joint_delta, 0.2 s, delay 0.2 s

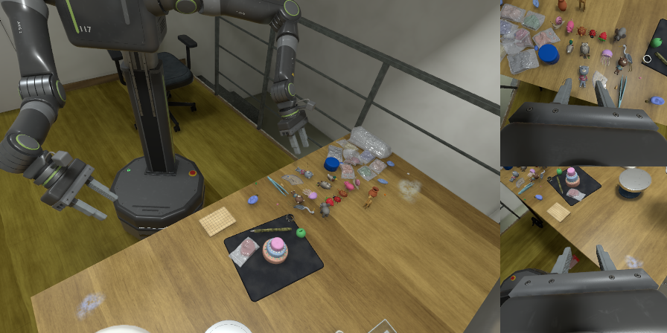R joints 50 -11 53 38 -79 116, 646 104 924, 10 70 -71, 99 -14 0, 48. L joints -36 75 104 28 -45 81, 314 656 861, 38 43 -82, 75 -66 0, 44. Torso joints 755. Camera 1056 397 1510, -70 8 -71, 2 100 9

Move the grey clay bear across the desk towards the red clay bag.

R501500510499492508500 L492517507503503516500 T460
